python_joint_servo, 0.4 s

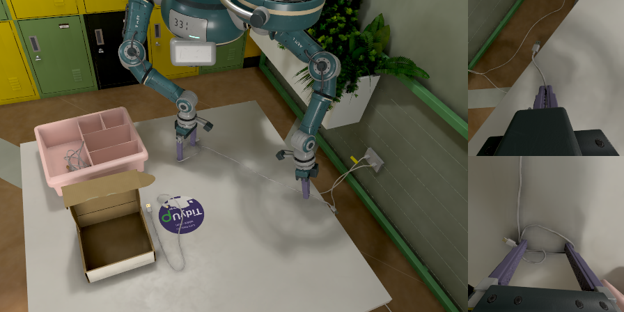R joints 51 -4 -113 75 -127 65 9, 202 37 763, 1 0 -100, 100 -7 0, 78. L joints 59 72 -119 77 -117 36 -60, 217 500 788, 2 29 -96, 100 -3 1, 3. Torso joints 634. Camera 1058 471 1762, -66 -19 -72, -38 92 10
right.servo_j([0.890, -0.065, -1.968, 1.313, -2.212, 1.140, 0.165])
right.gripper.move(0.078)
left.servo_j([1.038, 1.256, -2.081, 1.351, -2.036, 0.626, -1.052])
left.gripper.move(0.003)
torso.move(0.634)

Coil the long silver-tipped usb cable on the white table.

right.servo_j([0.915, -0.081, -2.004, 1.308, -2.182, 1.120, -0.019])
right.gripper.move(0.080)
left.servo_j([1.042, 1.257, -2.074, 1.376, -2.040, 0.639, -1.042])
left.gripper.move(0.000)
